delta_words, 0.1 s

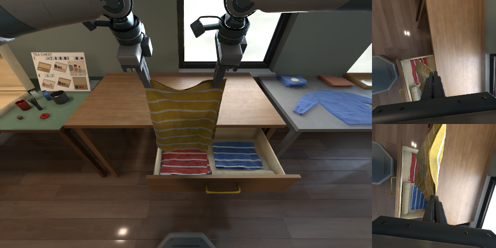R 107 248 451, 0 94 35, 0 -35 94, 3. L -137 249 451, 0 94 35, 0 -35 94, 3. Base. Head 0 45. Camera 1413, 0 71 70, 100 0 0

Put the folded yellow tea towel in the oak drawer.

R down 34 near 35 tipnear 4 close 1 L down 34 near 35 tipnear 4 close 2 B500500500 E500499
